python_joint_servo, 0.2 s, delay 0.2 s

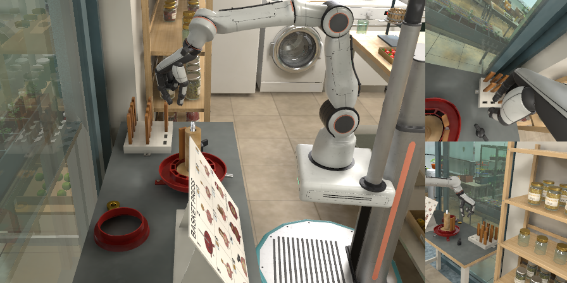R joints -9 6 93 -36 65 19, 644 63 231, -11 4 -99, 93 -35 -12, 7, tips 21 46 177, 22 87 178, 9 62 105, -14 57 93, -30 55 85. Torso joints 390. Base. Camera 389 1469 870, 7 -87 -49, -99 -10 2
arm.servo_j([-0.163, 0.100, 1.622, -0.621, 1.141, 0.330])
arm.gripper.move(0.007)
arm.move_thumb(0.021, 0.046, 0.177)
arm.move_index(0.022, 0.087, 0.178)
arm.move_middle(0.009, 0.062, 0.105)
arm.move_ring(-0.014, 0.057, 0.093)
arm.move_little(-0.030, 0.055, 0.085)
torso.move(0.390)
base.move(0.000, 0.000, 0.000)

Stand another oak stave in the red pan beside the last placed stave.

arm.servo_j([0.072, 0.161, 1.639, -0.227, 0.893, -0.243])
arm.move_thumb(0.021, 0.047, 0.177)
arm.move_little(-0.030, 0.055, 0.084)
